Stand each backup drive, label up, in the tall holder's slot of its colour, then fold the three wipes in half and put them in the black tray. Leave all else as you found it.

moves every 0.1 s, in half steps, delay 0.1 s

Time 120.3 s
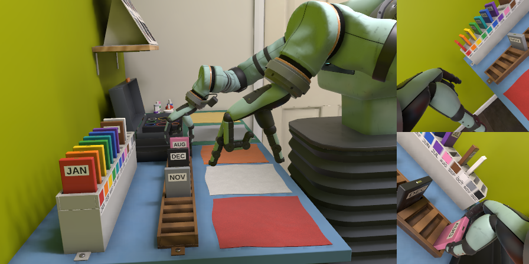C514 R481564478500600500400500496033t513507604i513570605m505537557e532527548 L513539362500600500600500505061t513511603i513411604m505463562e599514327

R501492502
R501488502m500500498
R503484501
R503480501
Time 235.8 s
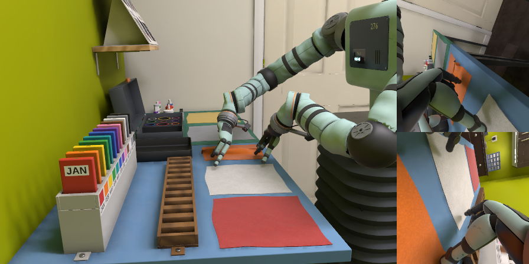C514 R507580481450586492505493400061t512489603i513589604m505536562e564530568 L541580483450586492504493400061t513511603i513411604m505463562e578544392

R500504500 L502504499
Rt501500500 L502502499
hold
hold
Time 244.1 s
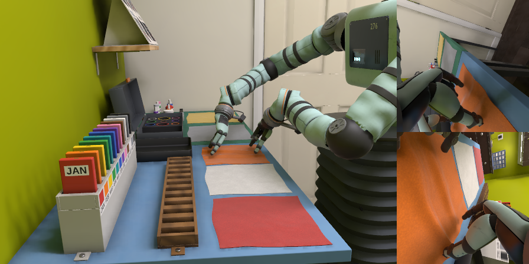C514 R506579503450586498504500400042t513502605i513576606m505537562e569521581 L540579504450587498505500400042t513498605i513424606m505463562e575546410

R504508498t500499500i500501500m500500501 L502508499t500504499i500495499m500500501
R502508499m500500501 L502508499
R501506497 L501506497
R501504497t500497499 L503504496
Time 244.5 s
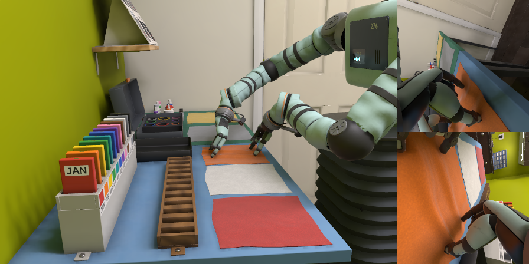C514 R506581503450587498504500400039t513504605i513574606m505537562e569522581 L540581504450587498505500400040t513497605i513425605m505463562e576547411

Ri500502499
Rt501502500i501497500
Rt501508500i501491500m500500497
Rt501509500i501490500 Lt501501500
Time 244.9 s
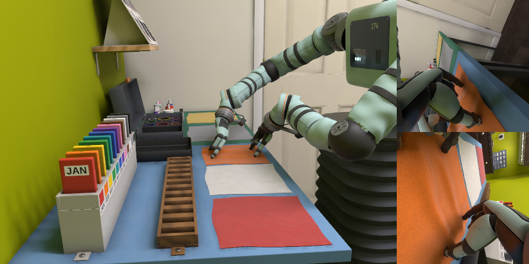C514 R506582503450586498504500400041t512502604i512576605m505537562e569522581 L541582504450586498504500400043t512498604i513422605m505463562e576547410

Lt501499500i500502500
Rt502513500i502486500m500500497 Lt501492501i500509501m500500499
Rt501509500i501490500 L500500500t501484500i501517500m500500497
Rt502506500i501492500m500500497 Lt502478499i502522499
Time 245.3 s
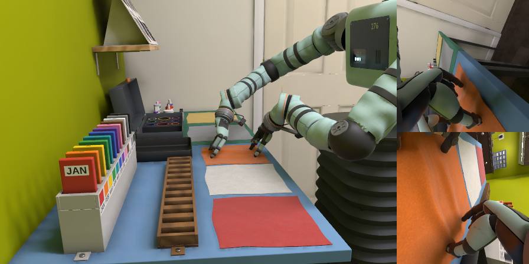C514 R506582503450586498504500400032t511509604i512570605m505537559e569522581 L540582504450586498504500400042t512498604i513424605m505463562e576547410

Rt502503500m500500497 Lm500500497
Lt502489498i501511498
Rt502500500i501497500m500500501 Lt501499500i500502500
Rt501495500i500502500m500500504 Lt500510501i499492501m500500502
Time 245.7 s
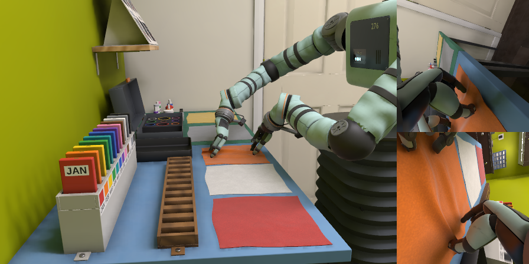C514 R506582503450586497504500400026t511514605i512567605m505537555e569522581 L540582504450586498504500400014t513478604i513441605m505463559e576547411

Rt501492500i500505500m500499506 Lt500515501i499487501
Ri501506500m500500505 Lt500516501i499485501
Rt502492500i501507500 Lt501514500i500486500m500500502
Rt502494500i501507500 Lt502510499i501489499m500500502
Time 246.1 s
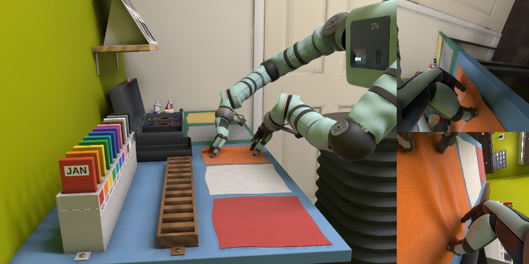C514 R506582503450586498504500400030t511509605i512568605m505536561e569522581 L540582504450586498504500400028t512489604i512433605m505463560e576547411

Rt502495500i501507500m500500501 Lt502507499i501491499
Ri501508500 L501500497
hold
Ri502507500 Lt501495501i500507501
